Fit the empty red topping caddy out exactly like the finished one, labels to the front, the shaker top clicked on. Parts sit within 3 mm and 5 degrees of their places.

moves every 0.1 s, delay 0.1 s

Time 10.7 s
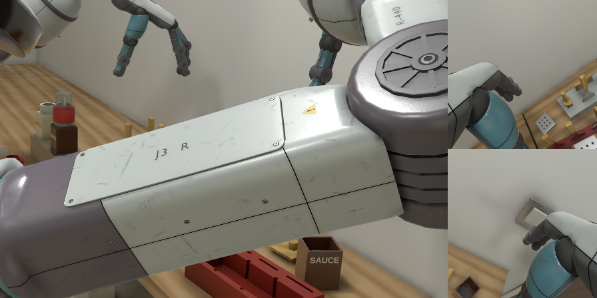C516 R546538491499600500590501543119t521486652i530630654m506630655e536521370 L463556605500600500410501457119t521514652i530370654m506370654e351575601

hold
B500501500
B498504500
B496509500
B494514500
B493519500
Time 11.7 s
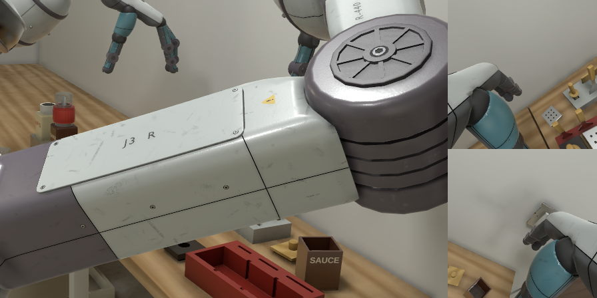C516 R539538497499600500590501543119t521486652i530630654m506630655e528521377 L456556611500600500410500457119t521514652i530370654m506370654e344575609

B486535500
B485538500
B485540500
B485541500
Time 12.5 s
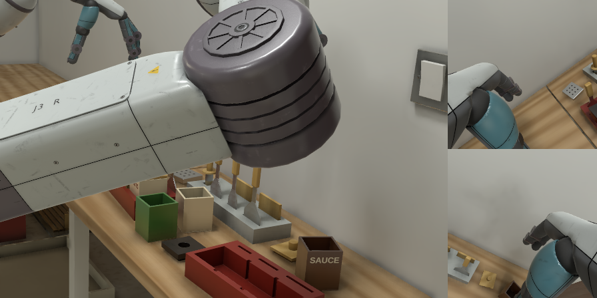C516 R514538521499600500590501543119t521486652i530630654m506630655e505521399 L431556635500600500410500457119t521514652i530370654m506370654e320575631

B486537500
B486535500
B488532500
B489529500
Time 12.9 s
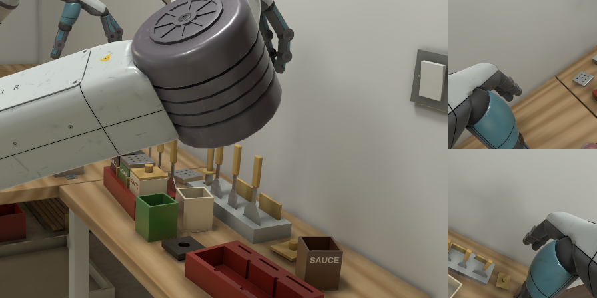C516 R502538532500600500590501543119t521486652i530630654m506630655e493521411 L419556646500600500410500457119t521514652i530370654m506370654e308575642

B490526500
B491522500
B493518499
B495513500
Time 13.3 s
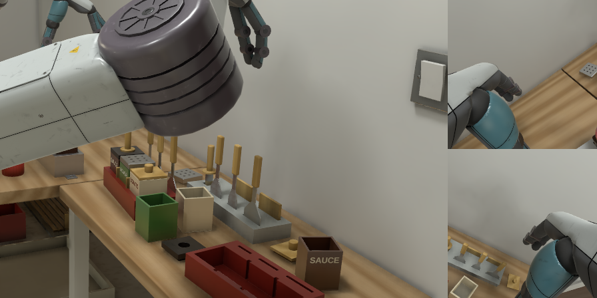C516 R494538540500600500590501543119t521486652i530630654m506630655e484521418 L411556654501600500410500457119t521514652i530370654m506370654e299575650

B497508500
hold
hold
hold
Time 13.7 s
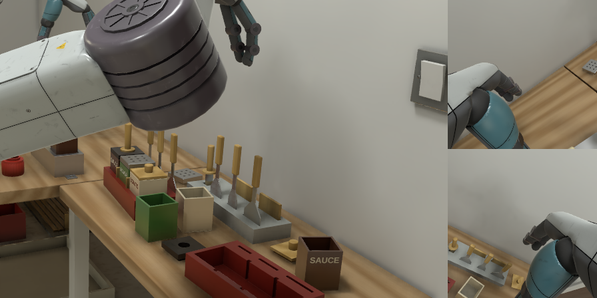C516 R491538543500600500590501543119t521486652i530630654m506630655e481521421 L408556657501600500410501457119t521514652i530370654m506370654e297575653

hold
hold
hold
hold
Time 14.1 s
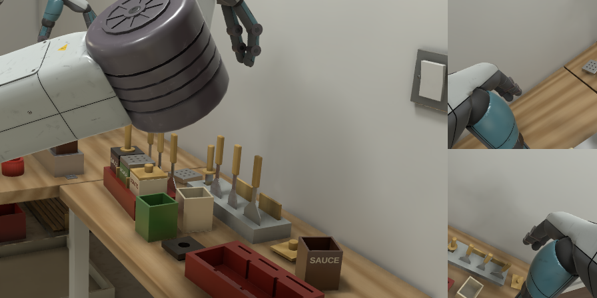C516 R491538542499600500590501543119t521486652i530630654m506630655e481521421 L408556656500600500410500457119t521514652i530370654m506370654e297575653

hold
hold
Re500498499 Le496496499
hold
R500500500e500497499 L500500500e494493498
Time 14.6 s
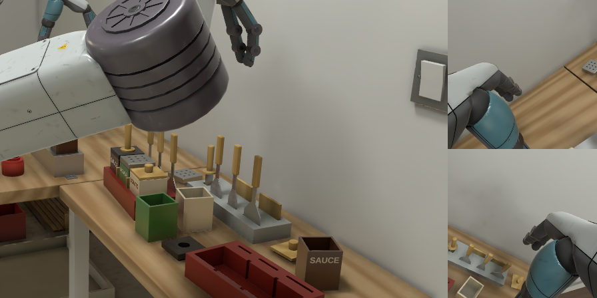C516 R491538542499600500590501543119t521486652i530630654m506630655e481521421 L408556656500600500410500457119t521514652i530370654m506370654e296574653

Re500498499 Le494493498
hold
R500501500e500496498 L500501500e492491498
Re499494498 Le490489497
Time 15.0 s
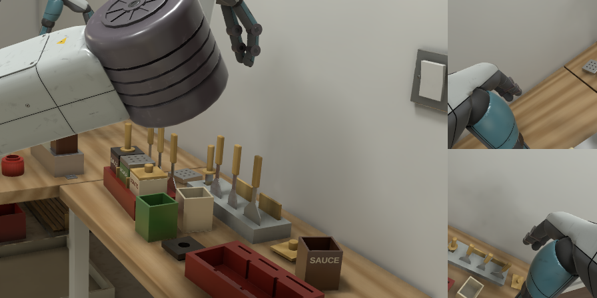C516 R491538542499600500590501543119t521486652i530630654m506630655e481520421 L408556656500600500410500457119t521514652i530370654m506370654e294572652

Re499493497 Le488485496
Re500495498 Le490487497
Re500494498 Le489485496
Re500494498 Le488484496
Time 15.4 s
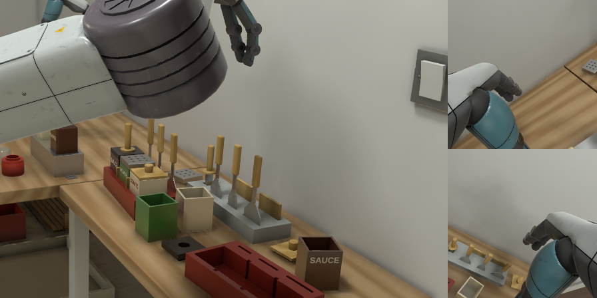C516 R491538542500600500590501543119t521486652i530630654m506630655e481517420 L408556656500600500410500457119t521514652i530370654m506370654e290567651

R501501500e500494498 Le488483496
Re499494497 Le488483496
Re499493497 Le489483496
Re499492498 Le491486497
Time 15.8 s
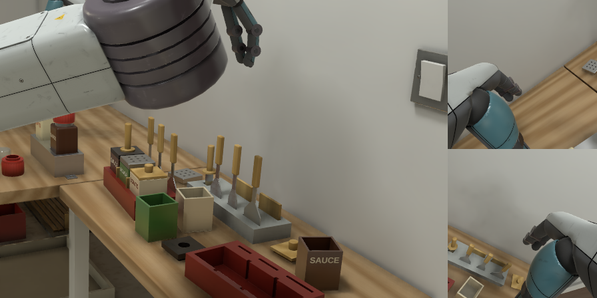C516 R491539542499600500590501543119t521486652i530630654m506630655e481515419 L408556656500600500410500457119t521514652i530370654m506370654e286560650

Re500491498 Le494490497
Re500492498 L500501500e499499498
Re500492498 Le502504499
Re499492498 Le503506499
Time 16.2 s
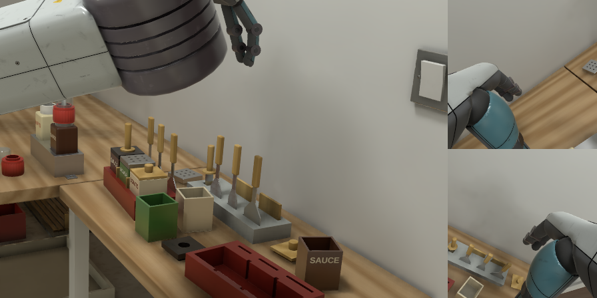C516 R491538542500600500590501543119t521486652i530630654m506630655e481511418 L408556656501600500410501457119t521514652i530370654m506370654e283556648

Re499491498 Le502504499
Re499491498 Le502503498
Re500491498 Le502502498
Re500491498 Le501501498
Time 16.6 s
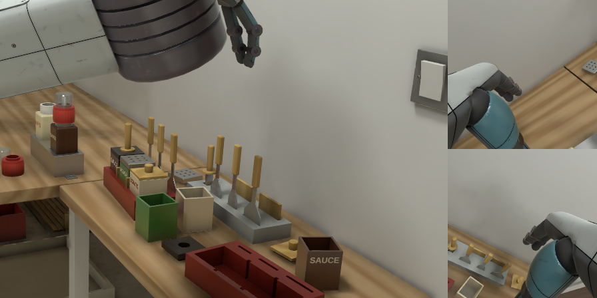C516 R491538542499600500590501543119t521486652i530630654m506630655e481508417 L408556656501600500410501457119t521514652i530370654m506370654e284559648

Re499492498 Le500501498
Re499491498 Le500500497
Re499491498 Le500499497
Re499490498 Le500499497
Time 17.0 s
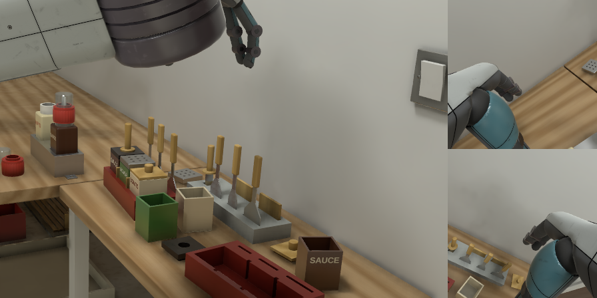C516 R491539542499600500590501543119t521486652i530630654m506630655e480505416 L408556656501600500410501457119t521514652i530370654m506370654e285559647

Re499493499 Le500500497
Re499491499 Le499498497
Re499491499 Le499498496
Re499491499 Le499498496
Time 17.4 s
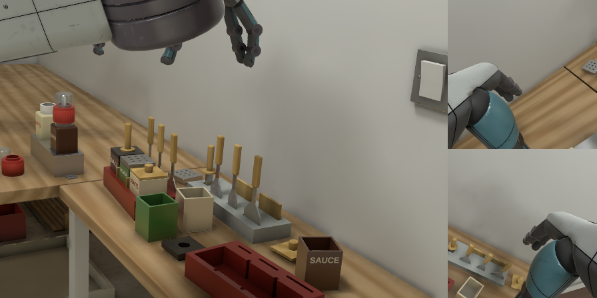C516 R491539542499600500590501543119t521486652i530630654m506630655e480501416 L408556656501600500410501457119t521514652i530370654m506370654e285559646

Re499492499 Le499498496
hold
Re499493499 Le499497497
L499500499
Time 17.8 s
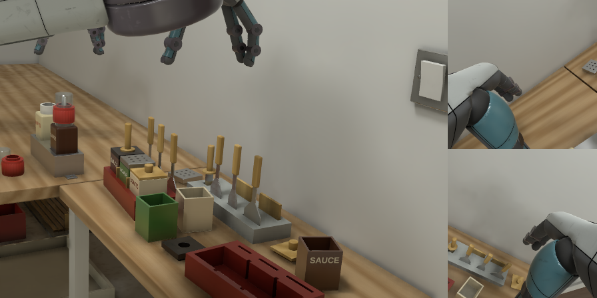C516 R491538542500600500590500543119t521486652i530630654m506630655e480498415 L408556657501600500410501457119t521514652i530370654m506370654e284558644

R500497500e498490499 Le498496497
Re499494499 Le499498497
hold
R500500500e499495500 Le499498498
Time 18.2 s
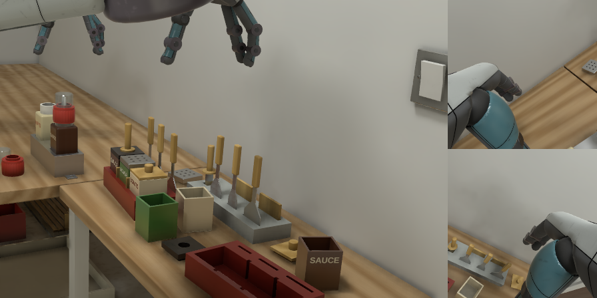C516 R491538542500600500590500543119t521486652i530630654m506630655e479495415 L408556656501600500410501457119t521514652i530370654m506370654e284557643

Re499495500
hold
L500499500
hold
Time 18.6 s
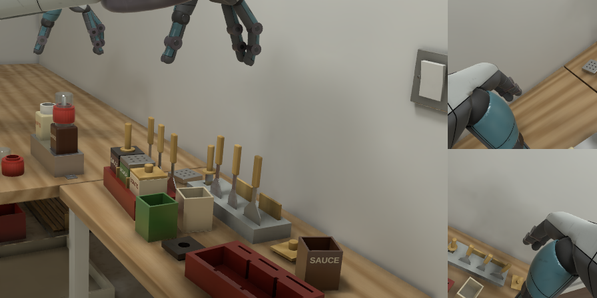C516 R491538542499600500590501543119t521486652i530630654m506630655e479493414 L408556656500600500410500457119t521514652i530370654m506370654e283556642

hold
hold
R500499500
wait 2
L500500500
hold
R500495500t500503501i500497501m500496500
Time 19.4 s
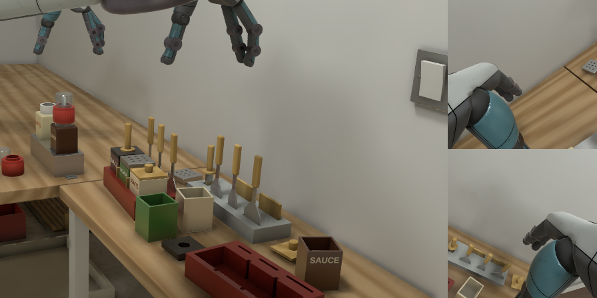C516 R491538542499600500590501543119t521486652i530630654m506630655e479493414 L408556656500600500410500457119t521514652i530370654m506370654e283556642

R500488500t500507501i500493501m500493500
R501482503500497500500t500510501i500490501m500490500
R504482508500491500500t500511500i500490500m500489500e498492501
R507492512500486500500t500510500i500490500m500489500
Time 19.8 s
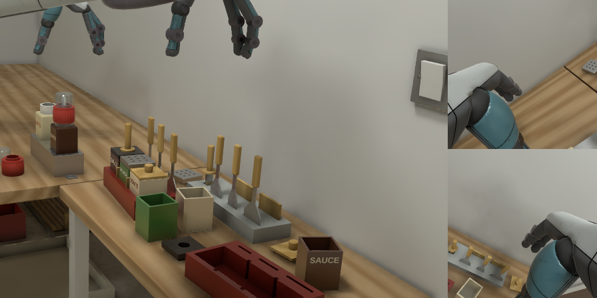C516 R491534543499600500589501546106t522495653i530620655m506622654e479492415 L408556656500600500410500457119t521514652i530370654m506370654e283556642

R510505515500483500500t500504500i500498500m500499500
R510517516500481500500t500510501i500494500m500496500
R511522517501480500500t500503500i500499500m500498500
R510526516501480500500t500503500i500497500m500495500
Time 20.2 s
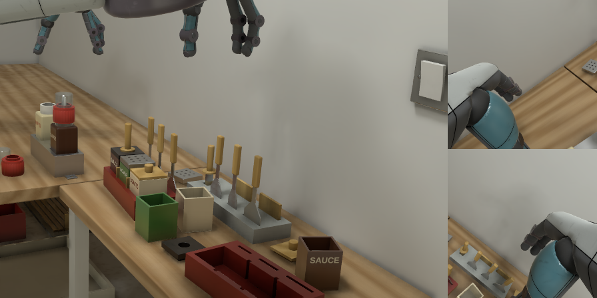C516 R495536549499600499575501566089t522505654i530613655m506615654e479494416 L408556656500600500410501457119t521514652i530370654m506370654e283556642

R510526516501480500500t500502500i500498500m500499500e504518505
R510526516501481500500t500515500i500490500m500495500
R510526517501481500500t499500500i500500499m500498500
R510530517500481500500t500500499i500499500
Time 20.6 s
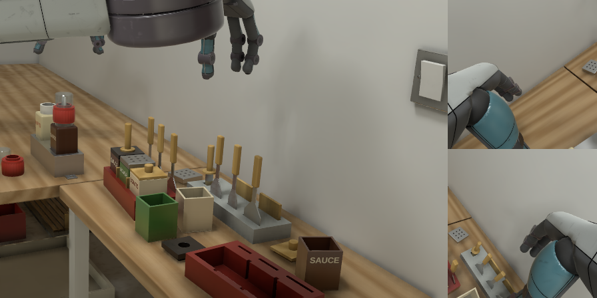C516 R499546555499600499555501584075t522513654i530607655m506611654e481501417 L408556656500600500410501457119t521514652i530370654m506370654e283556642

R511527517501480500500t500492500i500504500
R510526516501481500500t500496500i500501500
R510527516501481500500
R509527517500481499500e503519519
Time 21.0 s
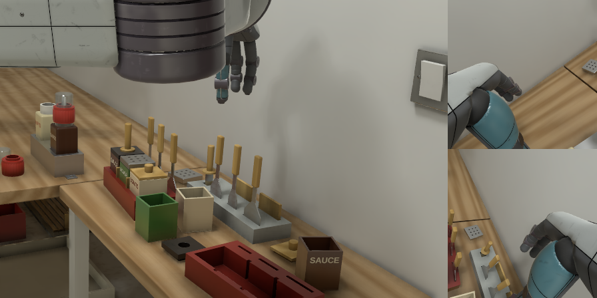C516 R503556561499600499533501594083t521507653i530610655m506610654e483511422 L408556656500600500410500457119t521514652i530370654m506370654e283556642

R510527517500481500500e502519519
R510526517500481500500
R511527516500481500500
R510527516501480500500
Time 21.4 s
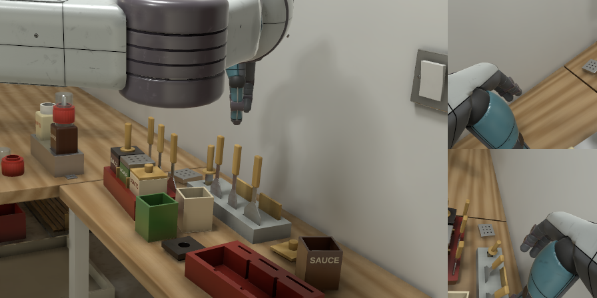C516 R507568569499600499503501600084t521506654i530610654m506610654e484519431 L408556656500600500410500457119t521514652i530370654m506370654e283556642

R510529516501480500500
R510534516500481499500
R510540517500481499500e496524535
R508544515500483500500e495523534
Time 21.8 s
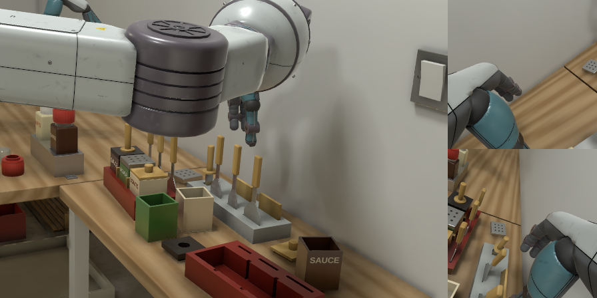C516 R510579574499600500479500598084t521506654i530610654m506610654e484530443 L408556656500600500410500457119t521514652i530370654m506370654e283556642

R507546512500487500500e494523529
R505540507499492499500
R502530503499496499500
R501516500
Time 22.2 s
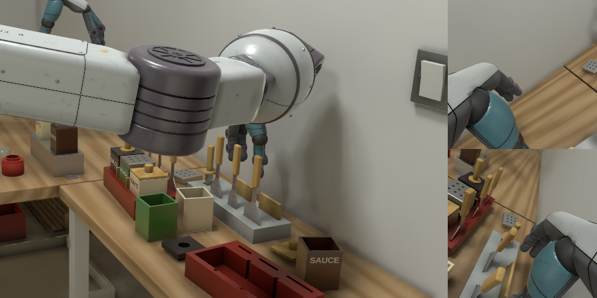C516 R513596580499600500461500592084t521506654i530610654m506610654e481539455 L408556657500600500410500457119t521514652i530370654m506370654e283556642

R500507500
hold
hold
hold
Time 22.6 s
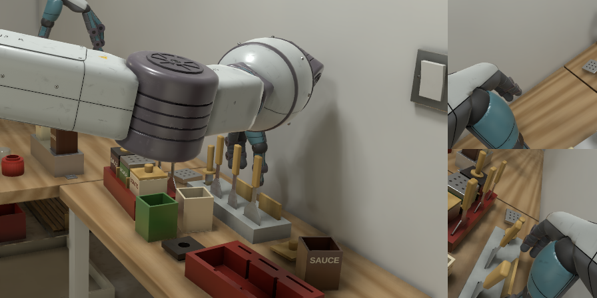C516 R513600580499600499460501592084t521506654i530610654m506610654e481541456 L408556656500600500410501457119t521514652i530370654m506370654e283556642

R500507499t500501500i500498500m500498500
R500513499501499500500m500499500
R500518499t501506500i500495500m500498500
R500515500t500502500i500499500
R500511500t500504500i500496500m500497500
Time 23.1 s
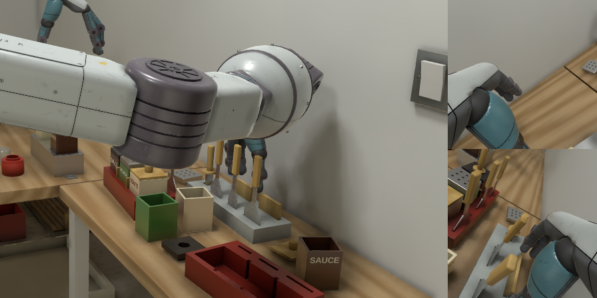C516 R513605580499600500459500591080t521508654i530607654m506609655e480544456 L408556656500600500410500457119t521514652i530370654m506370654e283556642

Rt500499500i500501500m500499500
hold
hold
hold
Ri500501500
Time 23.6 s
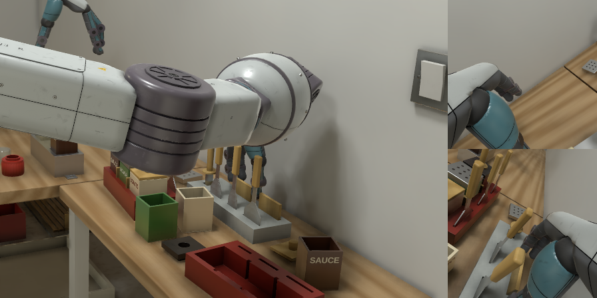C516 R513607580499600500459500591078t521509654i530607654m506607655e480545456 L408556656500600500410500457119t521514652i530370654m506370654e283556642

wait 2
R500499499t502510500i500491500
hold
Ri500492500
Rt501506500i500492500
Rt501507500
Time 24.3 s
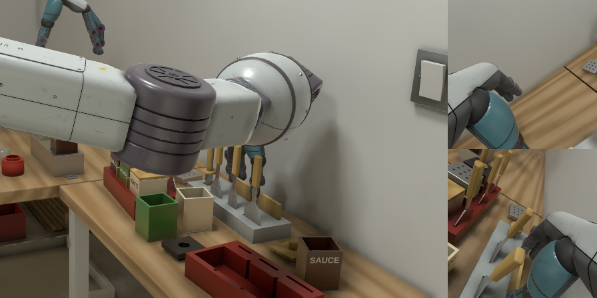C516 R513607579499600500459500591068t523516654i530602655m506607655e480545456 L408556656500600500410501457119t521514652i530370654m506370654e283556642

hold
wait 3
R500493500
R500484500e503489499
R500474500e504483498
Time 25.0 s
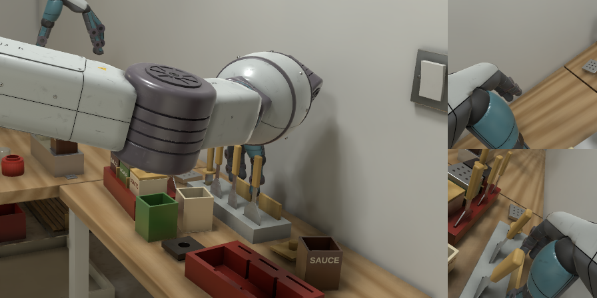C516 R513606579499600500459500591068t523516654i530601655m506607655e480545456 L408556656500600500410500457119t521514652i530370654m506370654e283556642

R500468500
R499459500
R500449500
R500443500e504471500
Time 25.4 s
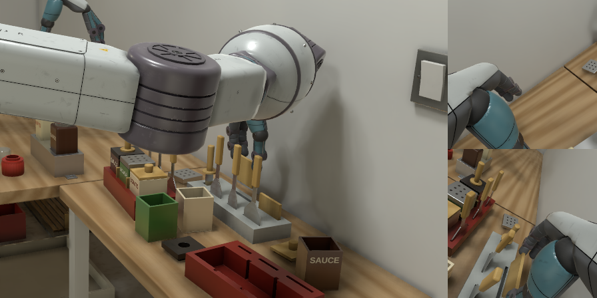C516 R513591579500600500459500591068t523516654i530601655m506607655e482538455 L408556656500600500410500457119t521514652i530370654m506370654e283556642

R499441499e503469498
R498443493500502501500e504469492
R497448484500506501500
R496466468500512500500
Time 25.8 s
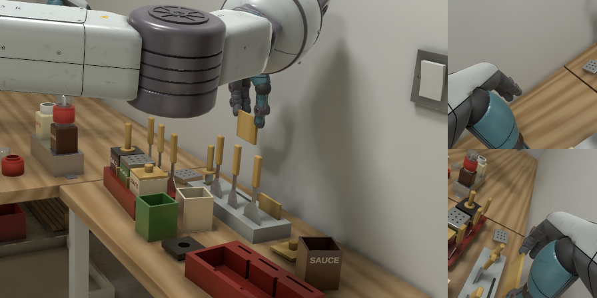C516 R513568578499600500461500592068t523516654i530601655m506607655e483527453 L408556657500600500410500457119t521514652i530370654m506370654e283556642

R493485454500517500500
R492503444500519500500e499496425
R492511442500520501500e495498426
R492515444500520501500e491499429
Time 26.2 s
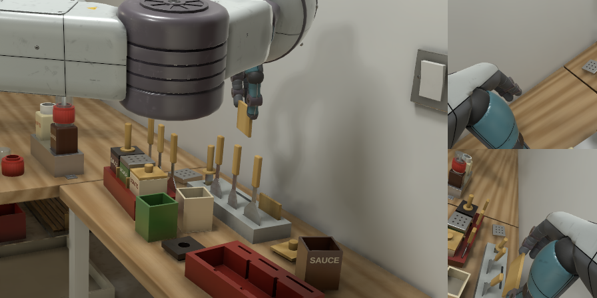C516 R510563559500600500483500599068t523516654i530601655m506607655e484522431 L408556656501600500410501457119t521514652i530370654m506370654e283556642

R491518446500520501500e488502434
R493516447500520500500e485500438
R495515447500520500500e482500441
R498515448500520500500e481500447
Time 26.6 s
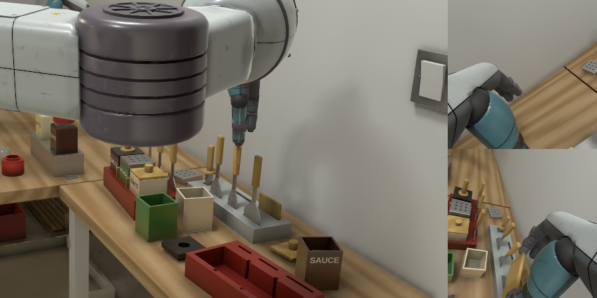C516 R508569540500600500508500600068t523516654i530601655m506607655e479522404 L408556656501600500410501457119t521514652i530370654m506370654e283556642

R500516450500520501500e480501451
R503517452500520501500e479502454
R505516454500520501500
R507515455500520500500
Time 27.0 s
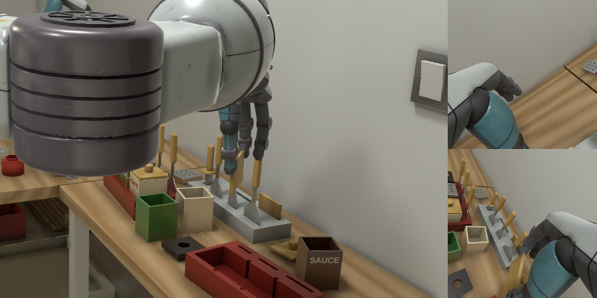C516 R508576517500600501539499592068t523516654i530601655m506607655e471522383 L408556656501600500410501457119t521514652i530370654m506370654e283556642

R508516455499520500500
R509516456499520500500
R510516457499520500500e481501473
R512516458499520500500e481501474
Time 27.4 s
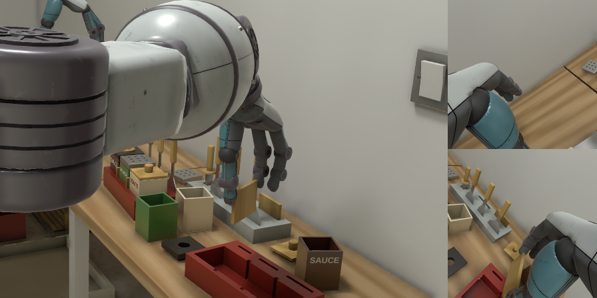C516 R511583499500600500563500577068t523516654i530601655m506607655e463524369 L408556656501600500410501457119t521514652i530370654m506370654e283556642

R513517458499519500500e481503475
R512521460500519500500e483505480
R510526464499517500500e485506482
R506524477499511499500e491505490
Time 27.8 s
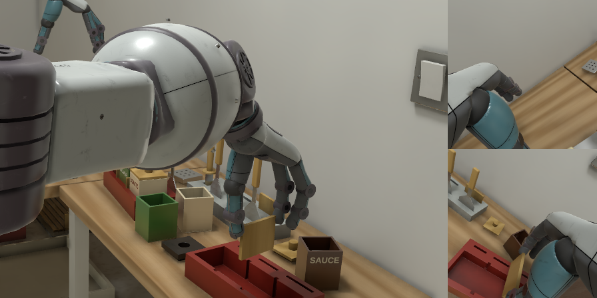C516 R516590483500600500582500558068t523516654i530601655m506607655e455525359 L408556656501600500410501457119t521514652i530370654m506370654e283556642

R503521490499505499500e497505497
R501512499e500503500
Re501501501
hold
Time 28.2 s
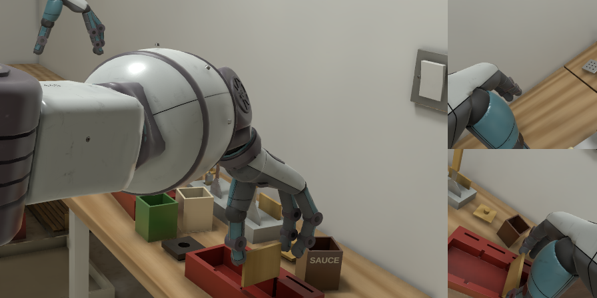C516 R517597479501600500586500551068t523516654i530601655m506607655e453527357 L408556656500600500410500457119t521514652i530370654m506370654e283556642

hold
R500500500
R500501501
R499502502
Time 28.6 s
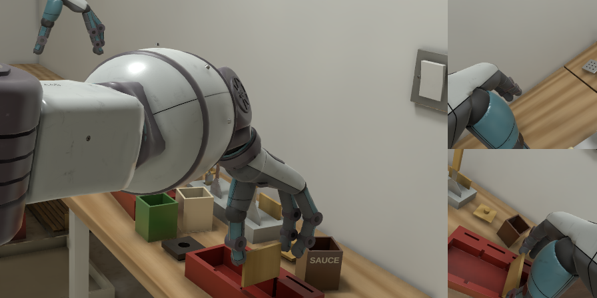C516 R517597479501600499586500552068t523516654i530601655m506607655e453527357 L408556656500600500410501457119t521514652i530370654m506370654e283556642

R499502502
R499503501
R500503500
R500504500
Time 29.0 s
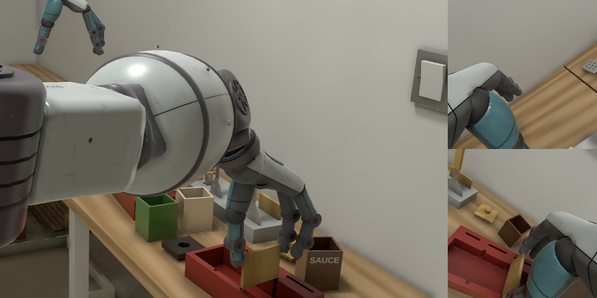C516 R517598479501600499586500552068t523516654i530601655m506607655e453527358 L408556656500600500410500457119t521514652i530370654m506370654e283556642

R500504500
R500505500
R500504500
hold
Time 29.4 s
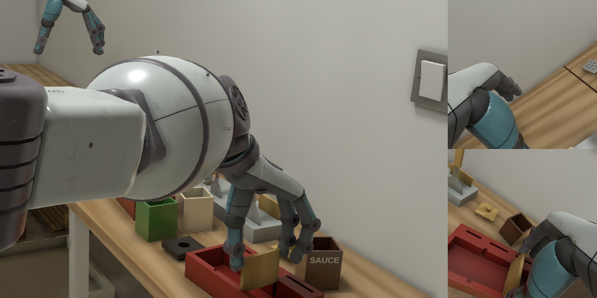C516 R517600479501600499586500552068t523516654i530601655m506607655e453528358 L408556656500600500410500457119t521514652i530370654m506370654e283556642

hold
hold
R500504501
R501508501
R501512500
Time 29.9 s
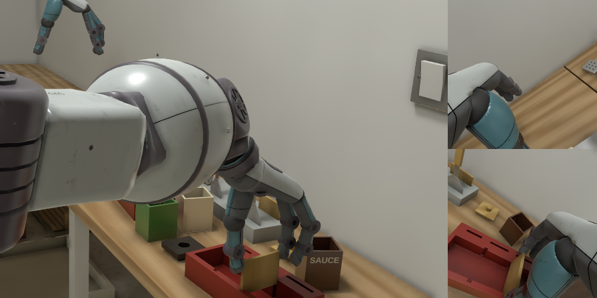C516 R517601479501600499586500552068t523516654i530601655m506607655e453528358 L408556656500600500410501457119t521514652i530370654m506370654e283556642

R501513500
R500513500
R500511500
R500507500
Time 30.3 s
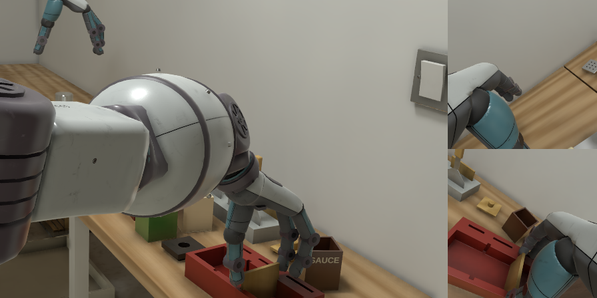C516 R517606480500600499586500552068t523516654i530601655m506607655e454530359 L408556656500600500410500457119t521514652i530370654m506370654e283556642

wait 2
R500501500t501505500i500495500
R500500500t500502500i500498500
Rt500499500i500501500
Rm500501500
Rt500499500i500501500m500502500
R500499500t500499500i500501500
R500493500t500497500i500503500m500504500
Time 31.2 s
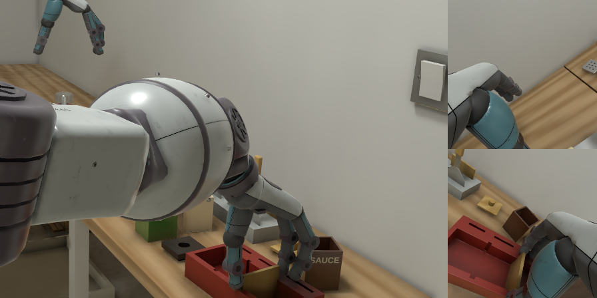C516 R517607480501600499586500552070t523514654i530602655m506608654e454530359 L408556656500600500410500457119t521514652i530370654m506370654e283556642

R500485500t500492500i500508500m500505500
R500475500t499493500i500507500m500504500
R500467500m500501500e498489496
R500457500m500499500e498485496
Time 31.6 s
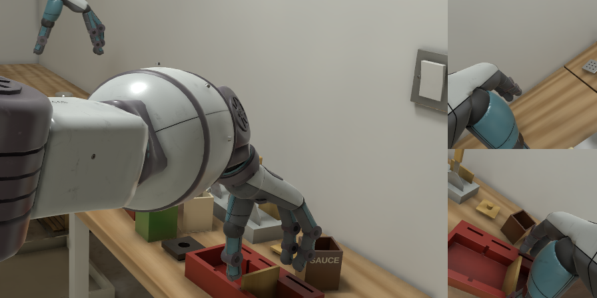C516 R517602479501600499586500552082t522508654i530609655m506613655e453529358 L408556656500600500410500457119t521514652i530370654m506370654e283556642

R500452500t499499499m500498500e498485496
R500454500m500497500e499487498
R499464500e500490499
R500486500
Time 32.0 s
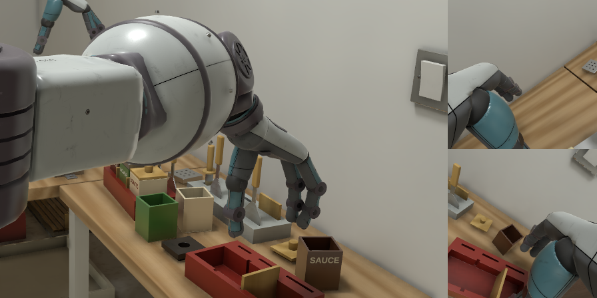C516 R517584479501600500586499552084t521507653i530610655m506611655e453524357 L408556656500600500410501457119t521514652i530370654m506370654e283556642

R500505500
R501510500
hold
R500501500
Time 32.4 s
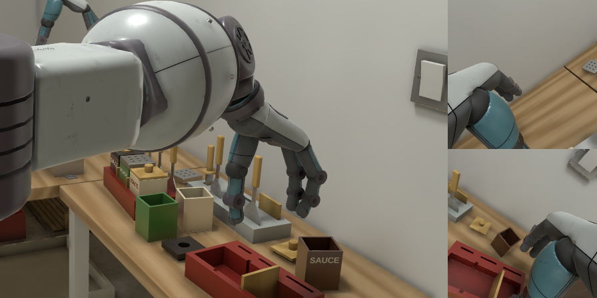C516 R517582479501600499586500552083t521506653i530610655m506610655e453523357 L408556656501600500410501457119t521514652i530370654m506370654e283556642

hold
hold
hold
R500493500
R500485503501499500500
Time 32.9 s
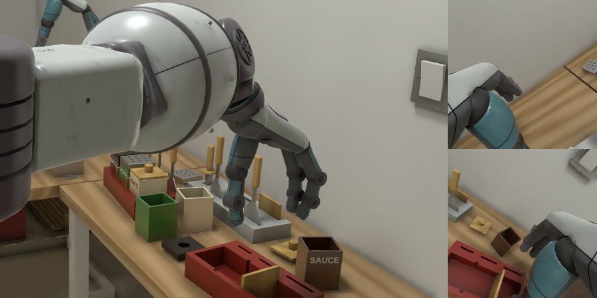C516 R517582479501600499586500552083t521506653i530610655m506610655e453523357 L408556656500600500410501457119t521514652i530370654m506370654e283556642

R501480513501494500500
R503483523500488500500
R504488533500483500500
R505493536500481500500e518496522
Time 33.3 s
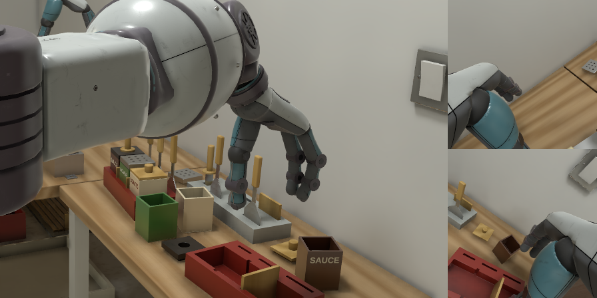C516 R517577482501600500583499556083t521506653i530610655m506610655e455522359 L408556656500600500410501457119t521514652i530370654m506370654e283556642

R505497538500480500500
R505498537500480500500
R504500537500480500500
R504499537501480500500
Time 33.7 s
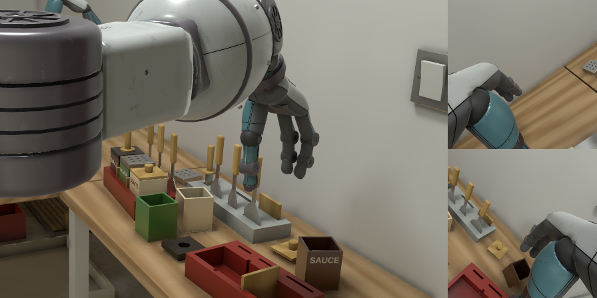C516 R519574499500600500562500578083t521506653i530610655m506610655e463521370 L408556656500600500410500457119t521514652i530370654m506370654e283556642

R504499537501481500500
R504500537501481501500
R504500537500481501500e518501536
R505499537500480500500
